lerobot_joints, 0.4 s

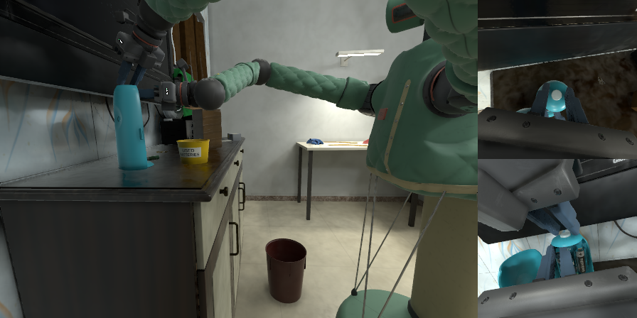R joints 108 8 -112 92 10 -71 -69, 941 207 1158, 99 14 2, 14 -99 0, 10. L joints 106 44 -92 92 82 -59 -151, 964 192 1191, 63 -28 -72, -41 -91 0, 28. Torso joints 605. Base. Camera 598 786 1077, 9 -98 -17, -100 -9 -2
{"right_j1.pos": 107.9, "right_j2.pos": 7.7, "right_j3.pos": -111.6, "right_j4.pos": 91.5, "right_j5.pos": 9.7, "right_j6.pos": -71.3, "right_j7.pos": -69.4, "right_grip.pos": 9, "left_j1.pos": 105.8, "left_j2.pos": 44.0, "left_j3.pos": -92.0, "left_j4.pos": 91.7, "left_j5.pos": 81.8, "left_j6.pos": -58.9, "left_j7.pos": -151.5, "left_grip.pos": 26, "t1.pos": 604.9, "forward.pos": 0.0, "left.pos": 0.0, "turn_left.pos": 0.0}

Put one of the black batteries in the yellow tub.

{"right_j1.pos": 108.0, "right_j2.pos": 7.7, "right_j3.pos": -111.3, "right_j4.pos": 91.5, "right_j5.pos": 11.6, "right_j6.pos": -70.8, "right_j7.pos": -70.4, "right_grip.pos": 17, "left_j1.pos": 105.4, "left_j2.pos": 43.7, "left_j3.pos": -92.5, "left_j4.pos": 91.4, "left_j5.pos": 82.2, "left_j6.pos": -59.5, "left_j7.pos": -151.7, "left_grip.pos": 26, "t1.pos": 603.6, "forward.pos": 0.0, "left.pos": 0.1, "turn_left.pos": 0.0}
